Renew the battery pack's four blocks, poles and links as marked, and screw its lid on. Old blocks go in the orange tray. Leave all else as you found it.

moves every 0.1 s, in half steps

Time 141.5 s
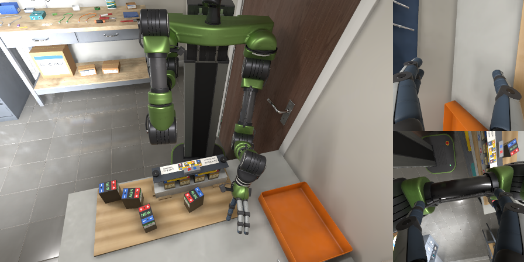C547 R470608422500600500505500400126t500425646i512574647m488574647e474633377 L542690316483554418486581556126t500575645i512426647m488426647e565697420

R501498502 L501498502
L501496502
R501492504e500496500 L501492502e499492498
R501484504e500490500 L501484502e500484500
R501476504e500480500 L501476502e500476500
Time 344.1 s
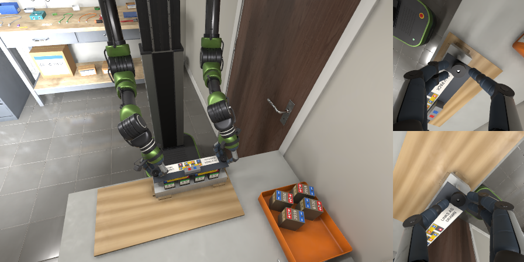C547 R463680363499600501409499542036t500472645i512525645m488526646e421615453 L537681383499600501577501436039t500529645i512474647m488473646e519615481

R501488498501368498500t500497501m500503501 L501488496501368498500m500497500
R503492497501364498500i500502501m500502500 L501492496501364498500
R503496497501364498500 L501494496501364498500
R503496497501364498500 L501496498501364498500
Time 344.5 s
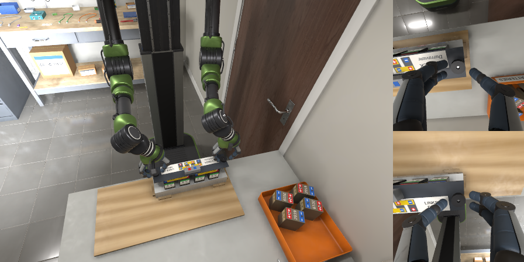C547 R464680361499600499408499460041t500470646i512528647m488528646e424609439 L537680382499600500599501515041t500529645i512472647m488471647e518609467

R503496497501364498500 L501496498500364500500
R503496497502362501500 L502496499500364500500
R503496497502364501500 L503496497502362501500
R502494499502364501500 L501496498502364501500
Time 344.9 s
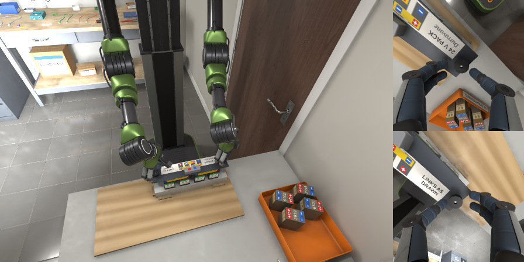C547 R464680360500600499470499405041t500470646i512528647m488528646e431597423 L537680381499600499553501585041t500529645i512472647m488471647e521597450

R502496501502364501500 L502496501502364501500
R501496502500364500500 L501496502502364501500
R498494506500364500500 L501494504500362500500
R498494508500364500500 L498494508500362500500
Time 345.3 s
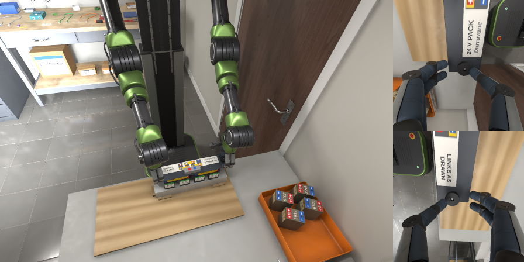C547 R464680359501600499552499415041t500470646i512528647m488528646e439588417 L537680380500600499471501596041t500529645i512472647m488471647e528587441

R497496510499362502500 L497496512500364500500t500500501
R495496511499362502500 L497496512499364502500
R493498510499364502500 L497498512499364502500
R493498510499364502500 L497498512499364502500
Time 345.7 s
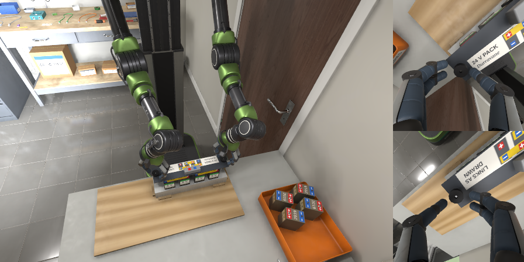C547 R464679360501600500599499484041t500470646i512528647m488528646e440598429 L537680381501600500409501541041t500529646i512472647m488471647e532598453

R495498509499364502500 L495498509499364502500
R493498509499364502500 L495498509499364502500
R496500507500364500500 L498500508498364499500
R496504507498364499500 L498504508498364499500
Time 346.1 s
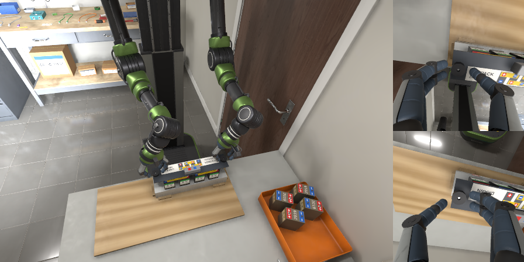C547 R463679361500600501577499564041t500470646i512528647m488528646e434610444 L537680382501600501409501458041t500529646i512472647m488471647e529609470

R496508507498364499500 L498508506498364499500
R496512505498366499500 L499512504498366499500
R498514501498380499500 L498514501498380499500
R498514499499398498500 L498512501498398499500
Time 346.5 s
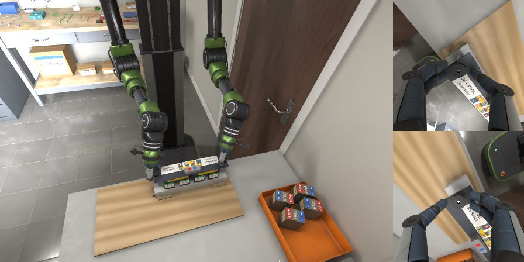C547 R463682362499600501508499600041t500470646i512528647m488528646e426615455 L537682383500600501467501406041t500529646i512472647m488471647e524615482

R500508500499422498500 L498508499498422499500
R500504500498444499500 L500504500498444499500
R500500500498468499500 L499500502498468499500
L499498502
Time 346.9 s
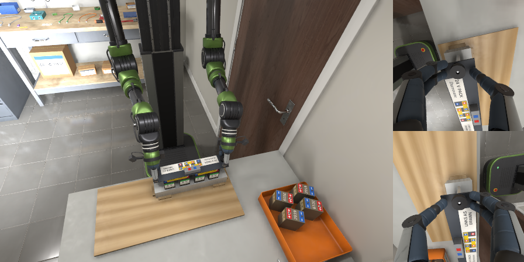C547 R463683362500600500475500597041t500470646i512528647m488528646e423616457 L537683382500600500499500400041t500529646i512472647m488471647e522616485

hold
hold
hold
R499498504t500509500i500492500m500492500 L499498504t500494500i500505500m500508500
R501498504500502500500t500505499i500497500m500497500 L499498504500502500500m500511500
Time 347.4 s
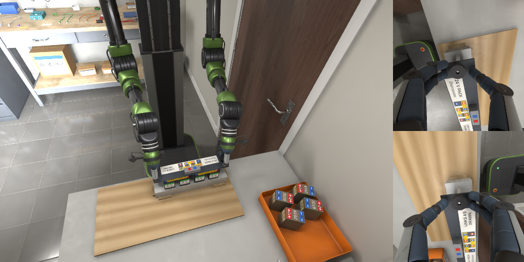C547 R463683362500600500475500597034t500474646i512525647m488525646e423616457 L537683382500600500499500400036t500527646i512474647m488474647e522616485

R501498504500504500500t500519494i500486496m500486496 L499498504500504500500t500494500i500505500m500505500
R499498504500506500500t500505500i500495500m500495500 L499498504500506500500t500494500i500505500m500505500
R499498502500516500500t500499502 L499498502500516500500i500505500m500503500
R499498504500530500500t500503500i500498500m500500501 L499498502500530500500t500496498i500502499m500503499
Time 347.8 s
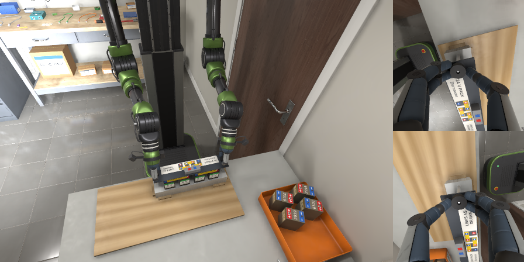C547 R463683362500600500482500598024t500478646i512520646m488520646e423616457 L536683382500600500492500400024t500522646i512480647m488481647e522616485

R499498504500548500500t500521491i500485495m500486495 L499498504500548500500t500489495i500507497m500508497
R498498501500566500500t500534481i500475489m500476489 L499498504500566500500t500488495m500508497
R497498503500588500500t500530484i500479491m500480492 L499498504500588500500t500485494i500508497m500509497
R497498503500606500500t500527486 L499498504500606500500t500478490i500514495m500515494
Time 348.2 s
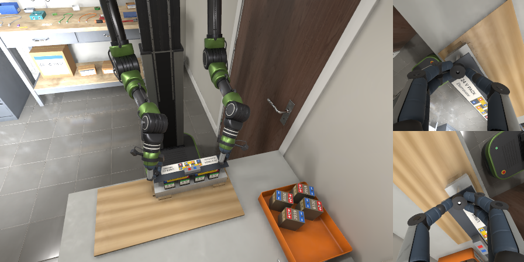C547 R463683362501600501525499597018t500482644i512518645m488517645e426615455 L536683382501600501450501413021t500520645i512481645m488483646e524615482

R496496505499616502500t500525488i500480492m500482493 L499498504499616502500t500476489i500516494m500517493
R498496506499620502500t500524489i500481493m500483494 L499498504499620502500t500476489i500517494m500517493
R498496506499620502500t500523489i500482493m500484494 L501496504499620502500t500476489i500518493m500518493
R499496504499620502500 L501496504499620502500i500519493
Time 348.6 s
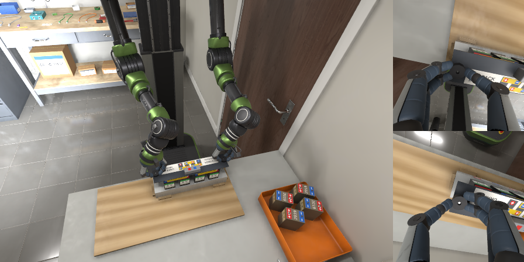C547 R463683362501600500584499554019t500482644i512518646m488517645e432611446 L536683383501600500405501469019t500519644i512481645m488484645e529611472

R499498504499618502500t500522490 L501496504502620501500
R499496504501618502500i500483493m500485494 L501496504502620501500
R499496504501618502500m500485495 L501496504502620501500
R499496504501620502500 L501496504502620501500
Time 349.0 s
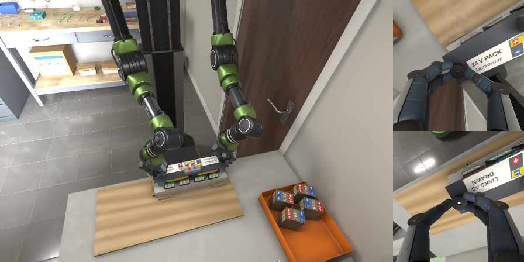C547 R463683362501600500598499483019t500482644i512518646m488517645e439602433 L536683383501600499409501542019t500519644i512482645m488484645e531602458

R499496504500620500500 L499496502502620501500t500477490i500518493m500516494
R499496504500618500500 L499496504502618501500
R499496504500618500500 L499496504502620501500
R499496504502618501500 L501496504501620498500
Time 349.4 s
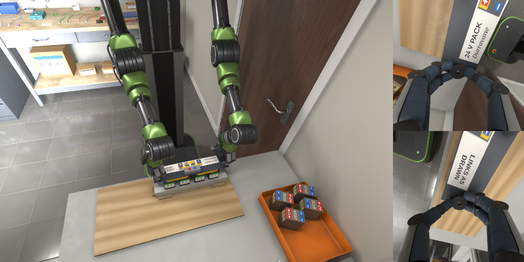C547 R463683363500600499561499420019t500482644i512518646m488517645e440593422 L536683383499600499462501592019t500519644i512482645m488484645e530592446

R499496504502618501500 L499496504501620498500
R499498504502618501500 L499496504501620498500
R499498504500620500500 L499496504501620498500t500478491i500517494m500515494
R499498504500620500500t500521491i500483494m500486495 L499496502501620498500
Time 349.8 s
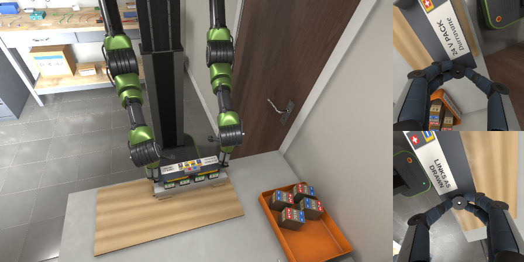C547 R463683363499600499491499400019t500482644i512518645m488517645e435593420 L537683383498600499534501594019t500518644i512481645m488484645e524593446

R499498502501620498500 L499498502501620498500
R499498502501618498500 L499498502501620496500
R499498502501618498500 L499498504499620496500t500479491
R499498502500618500500m500487496 L499498504499622498500
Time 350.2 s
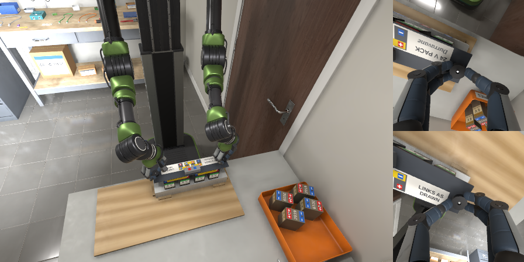C547 R464683362499600500426499433019t500481644i512518646m488517645e427603429 L537683383499600500589501546019t500519644i512482645m488484645e519602456

R499498502500620500500i500484494 L499498504499622498500t500480492i500516494m500514495
R498498501498620499500 L499498504499620498500
R497498503499618498500 L499498504499620498500t500481492
R497498503499618498500t500520492m500488496 L499498504499620498500
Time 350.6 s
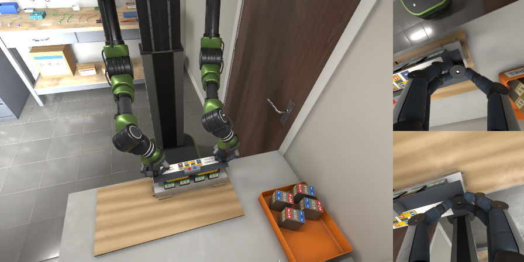C547 R464683362499600501400499501019t500481644i512518646m488517646e423611443 L537683382499600501596501473019t500519644i512482645m488484645e518611471

R497498503498618499500 L499498504498620499500
R497498503498616499500 L499498504498618499500
R497498503498604499500t500519491i500485494m500489496 L499498504496606499500
R497498503498590499500t500519492 L499498504496590499500
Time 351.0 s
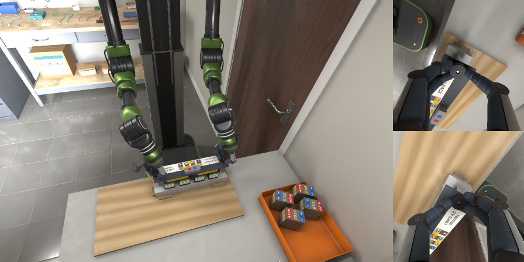C547 R464683362501600501424500565019t500481644i512518646m488517646e421616454 L537683382500600501557501418019t500519644i512482645m488484645e520615481

R498498501498568501500i500486495m500490497 L499498502496568499500
R499498502498550501500 L501498502498550499500
R499498502498528501500 L501498502498530499500t500482493i500515494m500513495
hold
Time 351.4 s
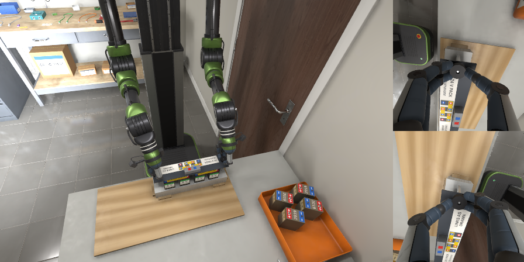C547 R464683362501600500446500584019t500481644i512518646m488517646e421616457 L536683382500600501531500405019t500519644i512482645m488484645e521616484

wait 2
Rt500518493m500490497
Rt500513495i500490496m500493498 Lt500486495i500512496m500510497
R499496504t500505498i500496499m500497499 L501496502t500495499i500504499m500503499
R499496504500498500500t500499500i500501500m500501500 L501494502500498500500t500501500i500499500m500499500
R499494504500486500500t500498500i500502500m500502500 L501494502500484500500t500502500i500498500m500498500
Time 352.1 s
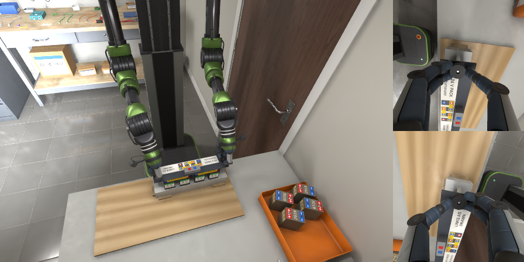C547 R463683362500600500446500584022t500480644i512519646m488518646e421616457 L536683382500600500530500405021t500520645i512481646m488483646e521616485

R499492502500468500500t500497500i500503500m500504500 L501492502500468500500t500503500i500497500m500497500
R499490502500444500500t500497500i500504500m500504500 L501490502500444500500t500503500i500496500m500496500
R499488502500422500500t500493500i500507500m500509500 L499486502500422500500t500507500i500493501m500491500
R499486502500398500500t500494501 L499486502500398500500t500507500
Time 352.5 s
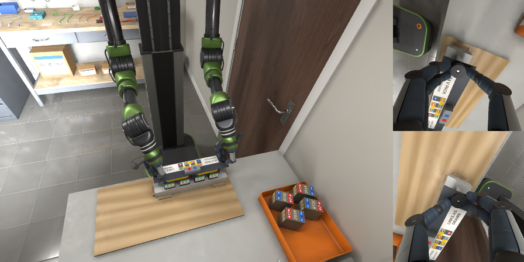C547 R463682362500600501423499564030t500475645i512523646m488522646e421616454 L537682383499600501558501418030t500525645i512477646m488478646e520616483

R500486500500380500500i500505501 L500486500501380498500t500505500
R502488499501368498500 L501488498501368498500i500497500
R503492497501364498500t500499500 L501492496501364498500
R503494497501364498500t500499500i500501500 L501494498501364498500i500499500
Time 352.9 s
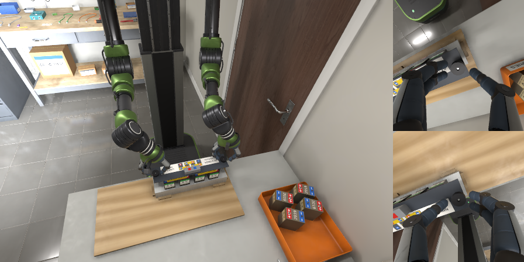C547 R464680362499600500400499491040t500471645i512528647m488528646e423611443 L537680382499600500598501483040t500530645i512472646m488472646e518611471

R502496499501364498500m500500501 L501496498501364498500
R502496499500364500500 L501496498501364498500
R502496499502364501500 L502496499500364500500
R503496497502364501500 L502496499502364501500
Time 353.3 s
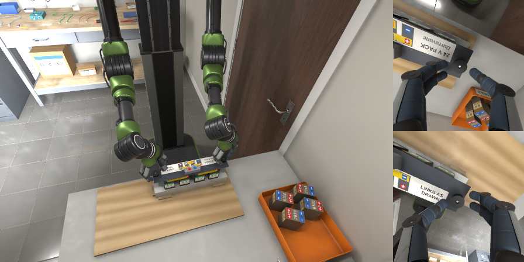C547 R464680361500600499441499419041t500471645i512528647m488528647e428601427 L537680381500600499578501563041t500530645i512472646m488472646e520601455

R502494499502364501500 L502496501502364501500
R502494501502364501500 L502496501502362501500
R501496502502362501500 L499496502500362500500
R498496506500362500500 L498494506500364500500
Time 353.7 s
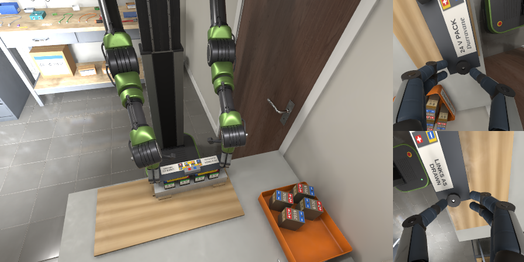C547 R464680359500600500523500403041t500471645i512528647m488528647e438589417 L537680380500600499503501600041t500530645i512472646m488472646e526588442

R498494508500362500500 L500496508500364500500
R497496512499364502500 L499496510499364502500
R495494509499364502500 L497496510499364502500
R495498511499364502500 L497496510499364502500
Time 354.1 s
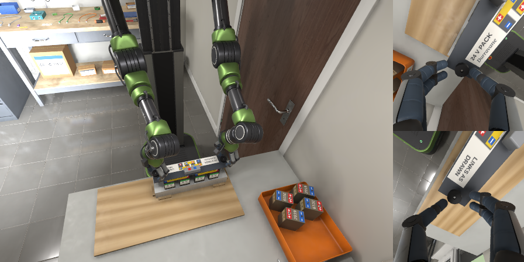C547 R464680360501600500589499454041t500470645i512528647m488528647e441595425 L537680381501600499427501568041t500530645i512472646m488472646e531595450

R493498509499364502500 L495498509499364502500
R493498509499364502500 L495498509499364502500
R493498509500364500500 L495498509499364502500
R495502509500364500500 L498500508500362500500
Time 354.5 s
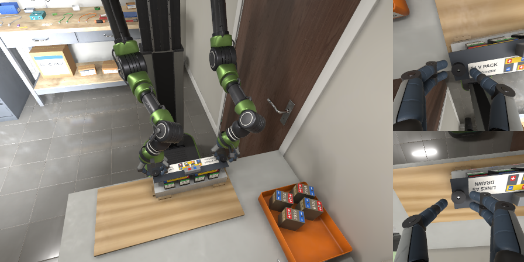C547 R464680361501600501593499536041t500470645i512528647m488528647e436607441 L537680382501600500401501490041t500530645i512472646m488472646e530607466

R496504507498364499500 L498504506498362499500
R496508505498364499500 L498508506498364499500
R497512503498366499500 L499512504498368499500
R498514501498380499500 L498514501498380499500
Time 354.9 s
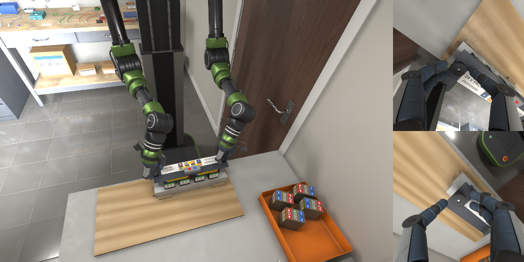C547 R463681362500600501534499594041t500470645i512528647m488528647e427615453 L537681383500600501443501418041t500530645i512472646m488472646e526614480

R500512500499398498500 L498514499498398499500
R500508500499422498500 L498508499498422499500
R500504500499444498500 L500502500498444499500
R500500500498468499500 L499500502498468499500
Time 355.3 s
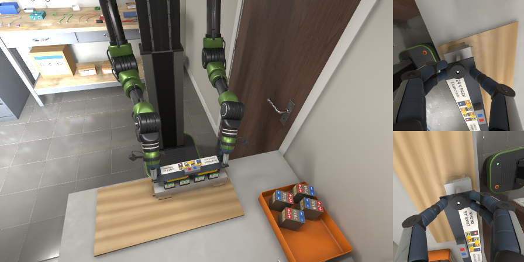C547 R463683362500600501481499598041t500470645i512528647m488528647e423616457 L537683382500600501493501400041t500530645i512472646m488472646e522616484

R499498502498486499500
hold
hold
hold
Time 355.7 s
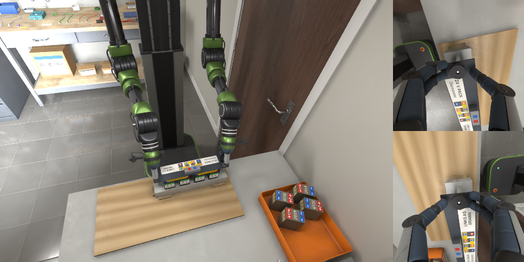C547 R463683362500600500475500597041t500470645i512528647m488528647e423616457 L537683382500600500499500400041t500530645i512472646m488472646e522616485

R499500502500502500500t500504500i500495500m500495500 L498498501t500497500i500504500m500503500
Rt500510500i500490500m500494500 L497498503501502498500t500490500i500510500m500510500
R499500502502504501500t500507500i500495500m500494500 L497496503501504498500t500490498i500507499m500507499
R499498502502506501500t500505500i500494500m500494500 L499498504500506500500t500499500i500502500m500501500
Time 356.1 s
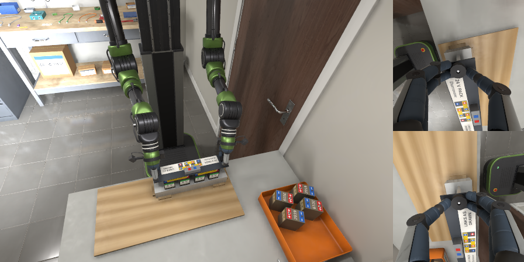C547 R463683362500600501476499597027t500478645i512522647m488523647e423616457 L536683382501600500497500400026t500522644i512479646m488479646e522616485

R499498502500516500500t500504499i500496499m500496499 L499498502500516500500t500497500i500504500m500504500
R499498502498530499500t500516494i500487496m500487496 L499498502500530500500t500485495i500512497m500511497
R499498502500548500500t500525488i500481492m500481492 L499498502500550500500t500469485i500524490m500524491
R499498502500568500500t500519492i500487495m500485495 L499498504500566500500t500466480i500526487m500526488
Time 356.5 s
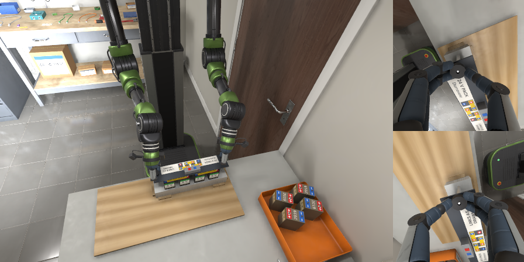C547 R463683362500600501498499600019t500482644i512517645m488519646e424616457 L536683382501600501476501403018t500518644i512483645m488483645e523616484

R499496504500588500500t500513495i500491497m500489496 L499498504500588500500t500473486i500520491m500520492
R499496504499606502500t500514495m500488496 L499496504499606502500t500473487i500521492m500520492
R499496504499616502500t500516493i500489496m500486495 L499496504499616502500t500474487
R499496504499618502500t500518492i500488495 L499496504499618502500
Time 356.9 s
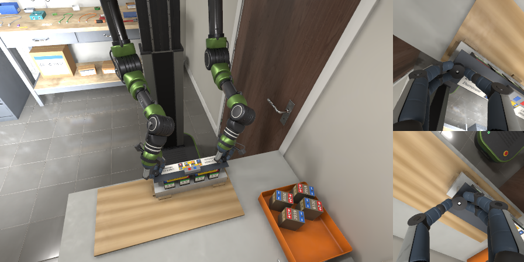C547 R463683362501600501559499581019t500481644i512517645m488519646e429613451 L536683383501600500422501437018t500518643i512483645m488483645e526613478

R499496504498618501500t500519492i500486495m500484494 L499496504499620502500t500475488i500521491
R499496502498618501500 L499496504499620502500
R499496502500620500500 L499496504499620502500t500476489i500520492m500519493
R499496502500620500500 L499496504501620502500
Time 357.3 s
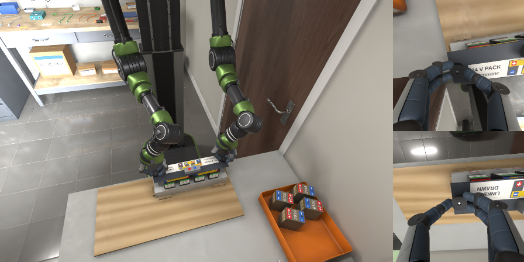C547 R463683362501600500598499520019t500482644i512516645m488519646e436607440 L536683383501600499400501507018t500518643i512483646m488483645e530607465

R499496502500620500500 L499496502502620501500
R499496502502618501500 L499496502502618501500i500519492m500518493
R499496502502618501500 L499496504502618501500t500477489
R499496502502618501500 L499496504502620501500t500477490
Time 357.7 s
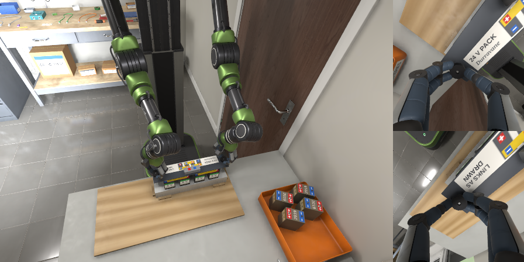C547 R463683363500600499586500448019t500481644i512516645m488519646e441597427 L536683383500600499431501572018t500518643i512483645m488483645e531597452

R499496502500620500500 L499496504502620499500i500518493
R499496502501620498500 L499496504502620499500
R499496502501620498500 L499496504501620498500
R499498502501620498500 L499496504501620498500
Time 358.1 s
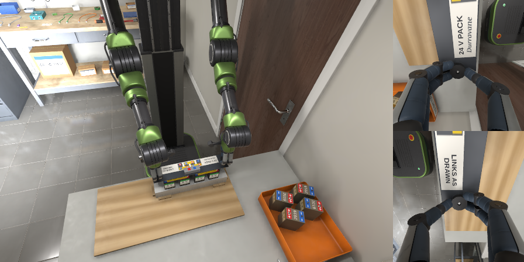C547 R463683363499600500528500404019t500481644i512516645m488518646e439590419 L537683383499600499498501600018t500518644i512483645m488483645e527590444

R499498502499620498500 L499498504501620498500t500477490i500517493m500517494
R499498502499620498500 L499498502501620498500
R499498502499620498500 L499498502501620498500
R499498502499620498500 L498498501501620498500t500478491m500516494
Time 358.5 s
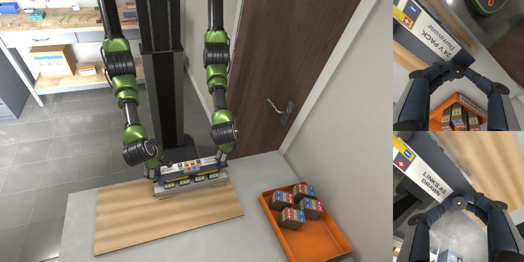C547 R464683363498600500456499410019t500482644i512516645m488518646e431597424 L537683383498600500566501575018t500518644i512483645m488483645e522597450

R499498502499622498500 L498498501499620498500
R499498502499622498500 L499498502499622498500t500479491i500516494
R499498502499622498500 L499498504499622498500m500515494
R499498502497620497500t500518493i500487495m500485495 L498498501499620498500
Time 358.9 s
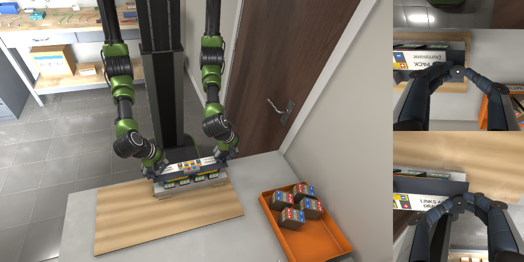C547 R464683362498600501407499464019t500482644i512517646m488518646e425607435 L537683383498600501600502510018t500519644i512483645m488483645e518607463

R498498501497620497500 L498498501497620497500
R498498501496620499500 L498498501497620497500
R498498501498622499500t500517494m500486495 L499498504496620499500
R498498501496620499500 L499498502498618499500t500480491i500515494m500514494
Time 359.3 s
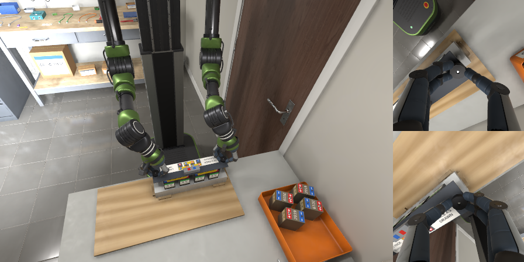C547 R464683362499600502407498537019t500481644i512516646m488518646e422614448 L537683382499600502580502440018t500519644i512483645m488483645e519613477

R498498499496606499500 L499498502496606499500
R500498500496590499500t500517494i500489496m500487496 L499498502496590499500
R500498500496570499500t500516494 L499498502496568499500
R499498502496550499500m500488495 L499498502498550499500
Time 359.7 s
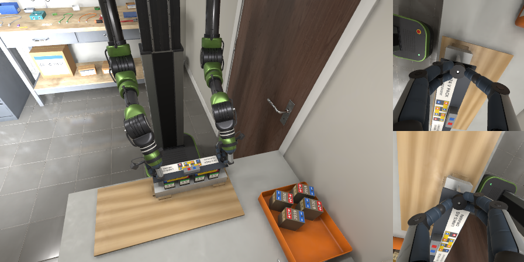C547 R463683362500600501439499579019t500481644i512516646m488518646e421616455 L536683382500600501538501408018t500519644i512483645m488483645e520616484

R499498502496530501500t500515494i500490496 L499498502498530499500t500479491i500516494m500516494
Rt500514495m500489496
hold
Rm500488496 Lt500484494i500512495m500511496
